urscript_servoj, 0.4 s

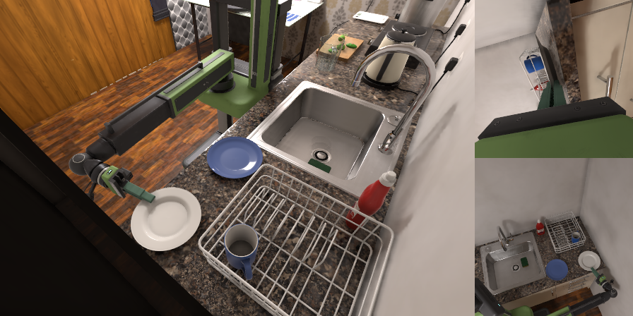R joints -4 239 80 -98 2, 756 294 932, -20 96 -17, -3 -18 -98, 4. Torso joints 477. Camera 901 735 1558, -53 -39 -76, -59 81 -1
servoj([-0.0622, 0.239, 1.3946, -1.7140, 0.0408])
rq_move(246)
set_torso([0.477])

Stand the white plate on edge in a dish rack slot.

servoj([-0.0527, 0.235, 1.4037, -1.7143, 0.0384])
rq_move(255)
